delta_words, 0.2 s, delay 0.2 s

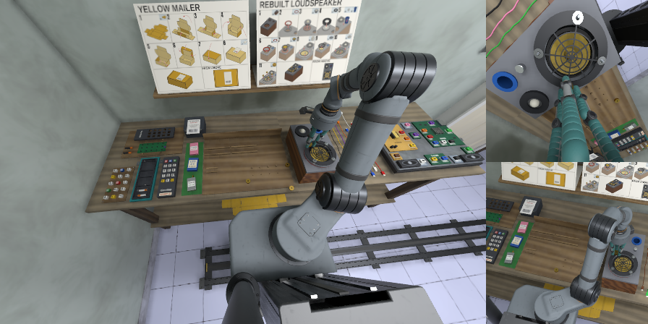R 327 624 493, 0 100 -1, 18 -1 -98, 22. Base. Camera 1613, 0 85 53, 100 0 0

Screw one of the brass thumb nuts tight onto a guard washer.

R left 1 up 1 cw 21 close 10 B500500500
